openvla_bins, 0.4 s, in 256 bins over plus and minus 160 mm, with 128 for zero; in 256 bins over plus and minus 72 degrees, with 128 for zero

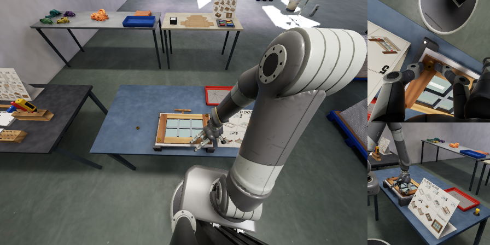R 177 115 829, 0 55 84, -91 34 -22, 22, tips 0 -22 176, 30 124 157, 0 23 179, -30 124 157. Base. Head 11 57. Camera 1680, 0 -54 -84

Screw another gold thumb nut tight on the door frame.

128 128 128 128 145 154 6 128 139 123 128 122 133 128 109 119 128 121 133 128 128 128 128 128
